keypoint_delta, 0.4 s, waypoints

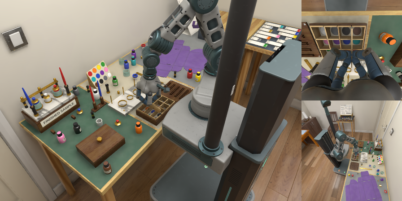R -39 751 833, -8 99 7, -99 -7 -12, 2, tips 0 -11 156, 11 0 156, 0 11 156, -11 0 156. Base. Camera 1595, -2 67 74, 100 3 0

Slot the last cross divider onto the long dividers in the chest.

R502502498495499504504500505t500520488i468498476m500470477r531498477
